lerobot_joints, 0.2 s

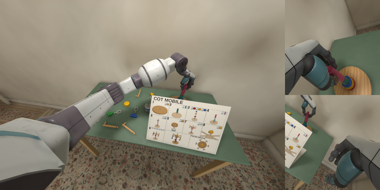R joints 73 84 -28 120 86 -69 12, 617 -408 362, 0 0 -100, 92 39 0, 38, tips 21 29 153, 34 87 154, 9 87 154. L joints 90 26 -51 81 55 -71 3, 898 53 190, 1 1 -100, -80 61 0, 19, tips 22 -38 153, 34 -78 154, 9 -78 154. Torso joints 408. Base. Head 30 42. Camera 218 42 646, 64 37 -67, 50 -87 0
{"right_j1.pos": 73.5, "right_j2.pos": 83.6, "right_j3.pos": -28.5, "right_j4.pos": 120.3, "right_j5.pos": 86.5, "right_j6.pos": -69.5, "right_j7.pos": 12.4, "right_grip.pos": 32, "right_thumb_x.pos": 21.0, "right_thumb_y.pos": 28.6, "right_thumb_z.pos": 153.1, "right_index_x.pos": 33.7, "right_index_y.pos": 87.0, "right_index_z.pos": 154.4, "right_middle_x.pos": 8.8, "right_middle_y.pos": 87.2, "right_middle_z.pos": 154.2, "left_j1.pos": 90.2, "left_j2.pos": 25.6, "left_j3.pos": -50.9, "left_j4.pos": 81.0, "left_j5.pos": 55.4, "left_j6.pos": -71.2, "left_j7.pos": 3.5, "left_grip.pos": 16, "left_thumb_x.pos": 21.8, "left_thumb_y.pos": -37.9, "left_thumb_z.pos": 152.7, "left_index_x.pos": 33.8, "left_index_y.pos": -77.5, "left_index_z.pos": 154.3, "left_middle_x.pos": 9.1, "left_middle_y.pos": -78.1, "left_middle_z.pos": 153.9, "t1.pos": 408.3, "forward.pos": 0.0, "left.pos": 0.0, "turn_left.pos": 0.0, "pan.pos": 30.0, "tilt.pos": 42.1}

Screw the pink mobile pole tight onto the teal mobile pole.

{"right_j1.pos": 73.5, "right_j2.pos": 83.6, "right_j3.pos": -28.5, "right_j4.pos": 120.2, "right_j5.pos": 86.5, "right_j6.pos": -69.6, "right_j7.pos": 12.3, "right_grip.pos": 32, "right_thumb_x.pos": 21.2, "right_thumb_y.pos": 28.6, "right_thumb_z.pos": 153.1, "right_index_x.pos": 33.7, "right_index_y.pos": 87.0, "right_index_z.pos": 154.4, "right_middle_x.pos": 9.5, "right_middle_y.pos": 87.1, "right_middle_z.pos": 154.0, "left_j1.pos": 92.9, "left_j2.pos": 24.3, "left_j3.pos": -51.0, "left_j4.pos": 72.2, "left_j5.pos": 72.6, "left_j6.pos": -72.1, "left_j7.pos": -25.3, "left_grip.pos": 4, "left_thumb_x.pos": 22.1, "left_thumb_y.pos": -46.9, "left_thumb_z.pos": 150.2, "left_index_x.pos": 32.6, "left_index_y.pos": -73.6, "left_index_z.pos": 152.9, "left_middle_x.pos": 8.9, "left_middle_y.pos": -74.9, "left_middle_z.pos": 152.4, "t1.pos": 407.9, "forward.pos": 0.0, "left.pos": -0.1, "turn_left.pos": 0.0, "pan.pos": 30.0, "tilt.pos": 42.1}
